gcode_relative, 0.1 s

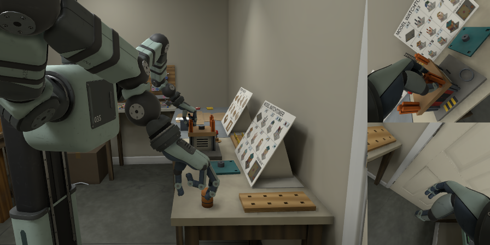R 422 -185 1003, -1 1 -100, 100 0 -1, 44, tips 13 11 105, 20 68 106, 5 68 105, -8 34 56. L 255 616 959, 5 -1 -100, -99 -14 -4, 8, tips 13 -25 104, 13 -54 105, 5 -37 59, -8 -34 52. Base. Camera 524 -703 1267, -22 95 -22, 98 22 -4

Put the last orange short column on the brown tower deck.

T1 G91 G1 X0.0 Y0.0 Z0.0 A0.0 B0.0 C0.0 S44.8
T2 G91 G1 X0.3 Y0.1 Z0.7
T2 M100 (thumb) 0.0 1.1 0.0
T2 M100 (index) 0.0 -1.1 0.0
T2 M100 (middle) 0.0 -0.1 1.2
T2 M100 (ring) 0.0 0.0 1.1
